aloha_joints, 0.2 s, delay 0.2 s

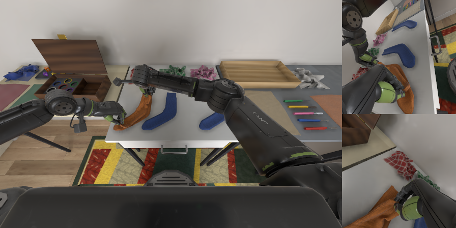R joints 77 -5 -84 70 42 -77 69, 545 137 831, -1 0 -100, 99 15 -1, 0, tips 16 43 122, 20 56 125, 4 55 124, -12 52 122, -28 54 109. L joints 51 80 -61 127 86 -49 -13, 368 237 835, 1 0 -100, -55 83 -1, 0, tips 14 -39 126, 19 -52 126, 3 -50 125, -13 -47 122, -28 -49 110. Torso joints 331. Base. Head 0 55. Camera 94 3 1293, 57 0 -82, 0 -100 0
[0.891, 1.392, -1.072, 2.222, 1.506, -0.860, -0.232, 0.00, 0.014, -0.039, 0.126, 0.019, -0.052, 0.126, 0.003, -0.050, 0.125, -0.013, -0.047, 0.122, -0.028, -0.049, 0.110, 1.342, -0.085, -1.473, 1.227, 0.725, -1.349, 1.206, 0.00, 0.016, 0.043, 0.122, 0.020, 0.056, 0.125, 0.004, 0.055, 0.124, -0.012, 0.052, 0.122, -0.028, 0.054, 0.109, 0.331, 0.000, 0.000, 0.000, -0.002, 0.961]

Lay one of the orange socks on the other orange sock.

[0.860, 1.396, -1.087, 2.174, 1.524, -0.823, -0.301, 0.00, 0.017, -0.062, 0.117, 0.019, -0.038, 0.121, 0.004, -0.046, 0.123, -0.013, -0.047, 0.122, -0.028, -0.050, 0.110, 1.323, -0.150, -1.482, 1.106, 0.699, -1.321, 1.221, 0.00, 0.016, 0.053, 0.118, 0.020, 0.048, 0.122, 0.004, 0.053, 0.123, -0.012, 0.052, 0.122, -0.028, 0.054, 0.109, 0.331, 0.000, 0.000, 0.000, -0.004, 0.961]
